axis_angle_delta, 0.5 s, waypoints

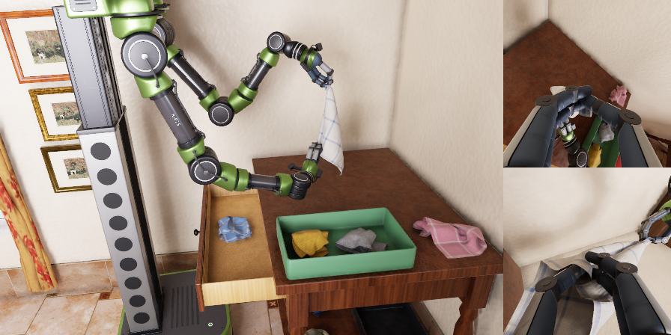R 652 2 958, 50 68 53, -28 -45 85, 0, tips 0 -4 145, 12 6 147, -12 2 146. L 696 22 1203, 64 -7 -76, 36 -85 38, 0, tips 0 -1 139, 12 -1 142, -12 -8 145. Base. Camera 212 -1309 1542, 12 89 -43, 99 -16 -5

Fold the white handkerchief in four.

right position: -1.0 -1.8 2.4; rotation: 0.23 0.92 -0.32 16.1; thumb: 0.0 3.1 -2.1; index: 0.0 -2.8 -1.6; middle: 0.0 -2.4 -1.4
left position: 1.8 3.1 -1.3; rotation: 0.48 -0.36 -0.80 6.3; thumb: 0.0 -1.6 -1.0; index: 0.0 1.4 -0.8; middle: 0.0 2.1 -1.1
base: 0.1 0.0 0.0
